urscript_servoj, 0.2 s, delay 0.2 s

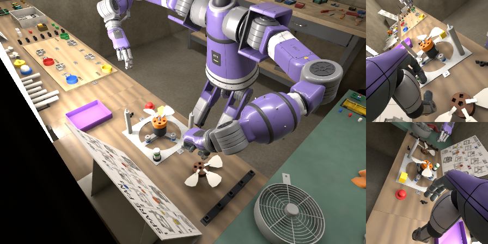R joints 141 87 -122 122 116 -61 -46, 362 -259 194, 0 0 -100, 28 96 0, 70, tips 15 4 125, 24 89 125, 6 89 125, -10 40 66. L joints 115 64 -110 86 137 -65 -88, 460 271 124, 0 -8 -100, 4 100 -8, 10, tips 17 -29 107, 18 -65 108, 6 -43 74, -10 -40 66. Torso joints 472. Base. Camera 841 566 727, -52 -49 -70, -72 70 4
servoj([2.4677, 1.5219, -2.1221, 2.1325, 2.0303, -1.0561, -0.8080]) # right
rq_move(70) # right
set_thumb([0.015, 0.004, 0.125]) # right
set_index([0.024, 0.089, 0.125]) # right
set_middle([0.006, 0.089, 0.125]) # right
set_ring([-0.010, 0.040, 0.066]) # right
servoj([2.0021, 1.1236, -1.9218, 1.5022, 2.3868, -1.1370, -1.5282]) # left
rq_move(228) # left
set_thumb([0.017, -0.029, 0.107]) # left
set_index([0.018, -0.065, 0.108]) # left
set_middle([0.006, -0.043, 0.074]) # left
set_ring([-0.010, -0.040, 0.066]) # left
set_torso([0.472])
set_base([0.000, 0.000, 0.0000])

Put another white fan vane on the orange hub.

rq_move(69) # right
set_middle([0.006, 0.090, 0.125]) # right
set_ring([-0.010, 0.040, 0.065]) # right
servoj([1.9522, 1.1973, -1.9914, 1.5639, 2.3595, -0.8648, -1.3853]) # left
set_middle([0.006, -0.044, 0.073]) # left
set_ring([-0.010, -0.040, 0.065]) # left
